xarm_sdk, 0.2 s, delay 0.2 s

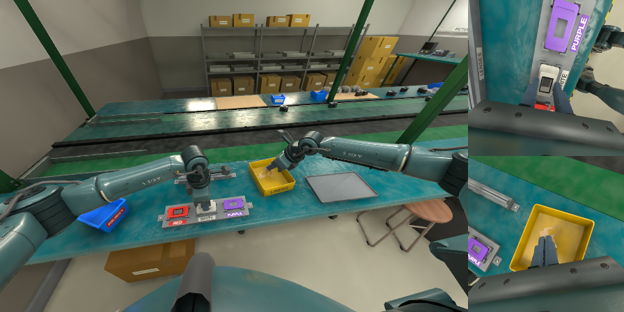R 548 -249 78, 43 35 -84, 63 -78 0, 1. L 443 27 49, 2 -2 -100, -100 2 -2, 29. Base. Head -10 40. Camera 113 -15 533, 75 -14 -64, -18 -98 0
right.set_servo_cartesian([548.1, -249.5, 78.2, -179.8, -33.3, 38.6])
right.set_gripper_position(9)
left.set_servo_cartesian([442.6, 26.6, 48.9, -178.9, -1.4, -91.1])
left.set_gripper_position(225)
base.move(0.0, 0.0, 0.0)
head.move(-10.4, 40.0)

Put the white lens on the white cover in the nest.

right.set_servo_cartesian([548.1, -249.4, 78.3, -179.8, -33.3, 38.6])
right.set_gripper_position(20)
left.set_servo_cartesian([441.0, 28.0, 41.6, -179.3, 0.3, -91.7])
left.set_gripper_position(191)
base.move(-0.2, -0.2, 0.0)
